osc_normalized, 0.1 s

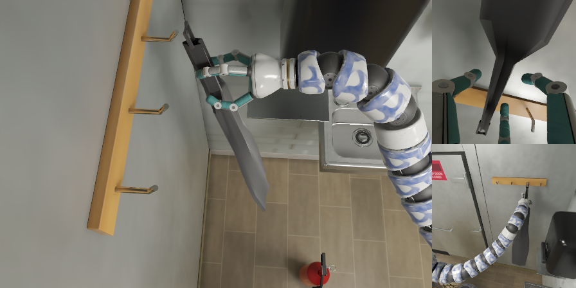R 1017 -180 1752, 72 65 -21, -62 76 22, 78, tips 0 -52 146, 34 24 146, -41 25 146. Camera 685 72 2448, 29 -21 -93, -69 -73 -5

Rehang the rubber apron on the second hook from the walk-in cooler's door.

[-0.068, 0.045, 0.003, 0.000, 0.000, 0.000, 0.10, 0.000, 0.000, 0.000, 0.000, 0.000, 0.000, 0.000, 0.000, 0.000]
